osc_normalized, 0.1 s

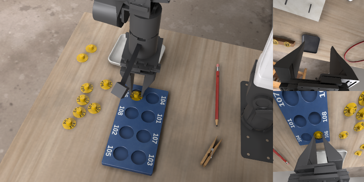R 327 -300 25, 0 0 -100, 100 -1 0, 22. L 399 296 127, 0 -1 -100, 0 100 -1, 75. Camera 278 108 596, 7 -58 -81, -98 -18 4

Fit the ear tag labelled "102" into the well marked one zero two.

[0.000, 0.000, -0.005, 0.000, 0.000, 0.000, 0.42, 0.000, 0.000, 0.000, 0.000, 0.000, 0.000, -1.00]
